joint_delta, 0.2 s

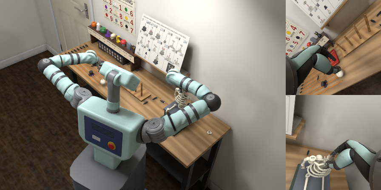R joints 108 68 -84 118 108 -116 163, 521 -203 247, 15 12 -98, 65 -76 1, 12, tips 14 22 105, 13 54 105, 6 38 54. L joints 80 105 -75 117 99 -51 42, 488 375 190, 0 -1 -100, -98 18 0, 12, tips 12 -22 105, 13 -57 105, 6 -36 63. Torso joints 214. Base. Camera -728 -596 1409, 64 35 -68, 49 -87 1

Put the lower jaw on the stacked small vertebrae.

R500500500500500500500501t499500500i499502500m500498505 L500500500500500500500499t500500500i500500500m500500500 B500500500
